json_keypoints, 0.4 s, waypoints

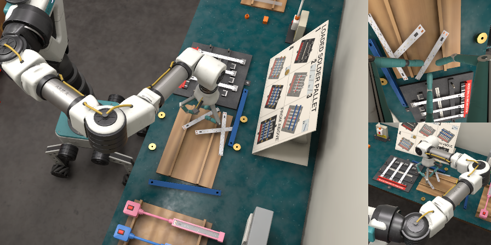R 592 -135 14, -9 0 -100, -65 76 6, 32, tips 0 -22 168, 20 11 168, -19 11 168. Base. Camera 674 -793 1253, -10 45 -89, 99 15 -4
{"arm": {"points": [601.9, -134.6, 133.9, 608.6, -154.5, 12.9, 574.7, -115.1, 15.8], "thumb": [0.0, -22.2, 167.6], "index": [19.9, 11.1, 167.9], "middle": [-19.3, 11.3, 167.8]}, "base": [0.0, 0.0, 0.000]}

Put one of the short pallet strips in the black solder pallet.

{"arm": {"points": [599.1, -134.8, 110.2, 606.3, -154.9, -10.8, 572.0, -115.5, -8.0], "index": [19.9, 11.0, 168.0], "middle": [-19.0, 11.2, 167.7]}}
